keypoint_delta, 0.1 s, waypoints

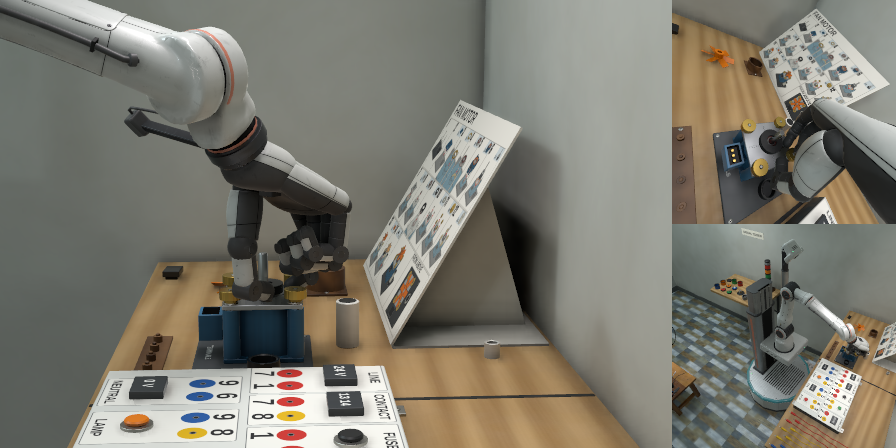R -62 311 1164, 0 100 0, 67 0 74, 9, tips 25 45 155, 25 88 157, 9 62 105, -14 57 93, -30 56 84. Base. Camera 390, 0 19 98, 100 0 0

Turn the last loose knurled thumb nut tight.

R509499483503501504498501498t500501500i500499499m500500500r500500500l499500498 B500500500
